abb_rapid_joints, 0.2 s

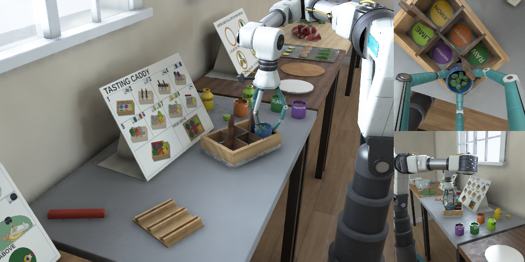R joints 94 69 -103 134 -97 82 0, 309 -224 75, 0 0 -100, -41 -91 0, 48, tips 0 -30 198, 26 16 199, -26 16 199. Torso joints 391. Base. Camera 321 1087 693, 14 -89 -44, -99 -16 0
MoveAbsJ [94.1,69.3,-103.2,134.3,-96.8,82.3,-0.4], vmax, fine, tool0;
g_MoveTo 47.8;
Set_thumb [0.0,-29.6,197.9];
Set_index [26.1,16.0,198.6];
Set_middle [-26.2,16.1,199.0];
Set_torso [391.2];
Set_base [0.0,0.0,0.0];

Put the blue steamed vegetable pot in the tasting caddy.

MoveAbsJ [93.0,69.3,-103.0,134.1,-97.7,81.8,-0.3], vmax, fine, tool0;
g_MoveTo 34.4;
Set_thumb [0.0,-27.2,197.4];
Set_index [22.1,13.5,197.6];
Set_middle [-22.2,13.1,198.0];
Set_torso [392.6];
Set_base [0.1,0.1,0.0];
